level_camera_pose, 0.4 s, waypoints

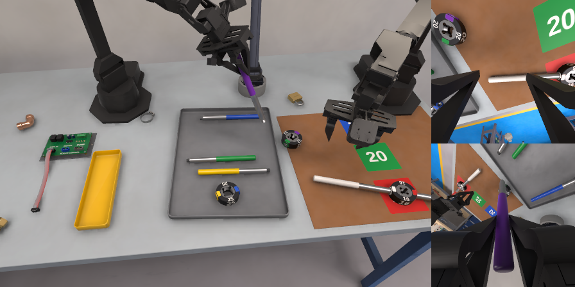R 62 390 584, 59 81 2, -65 47 60, 15. L 313 532 473, -4 100 1, 93 4 -37, 66. Camera 647, -2 75 67, 100 2 0
R516598396559581502435547560015 L578633368496600501593504463066

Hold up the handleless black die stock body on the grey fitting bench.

R512564381577558475455579542005 L558645399499600500578501437066
